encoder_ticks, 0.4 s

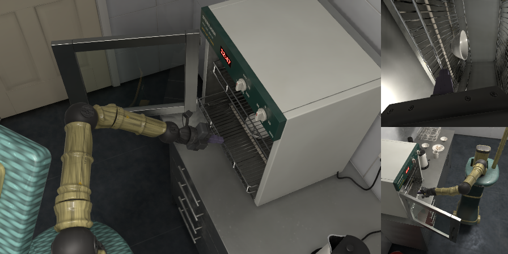R joints 14 81 -58 97 12 -6 -22, 350 -578 49, -15 -85 -50, -9 -49 86, 0. Torso joints 873. Camera -405 -97 1381, 52 -25 -82, -40 -92 2
2209,2968,1386,3157,2188,1974,1800,0,873

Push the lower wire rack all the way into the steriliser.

2277,2984,1387,3055,2173,2009,1792,0,873
